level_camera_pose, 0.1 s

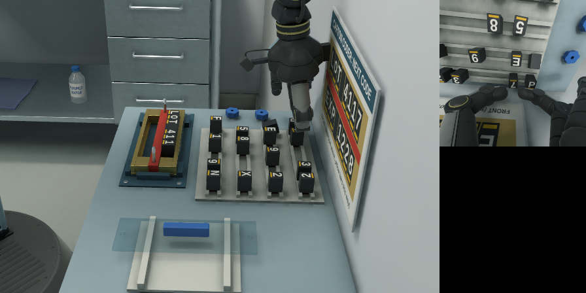R 167 507 939, 15 99 0, -2 0 100, 18, tips 0 -21 158, 30 124 157, 0 20 161, -30 122 159. Base. Camera 572, 1 52 85, 100 -2 0
R542627485515599500498500600018t500500500i500500500m500500500r500500500 B500500500

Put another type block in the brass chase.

R541627485515599500495500600018m500499500r500502498
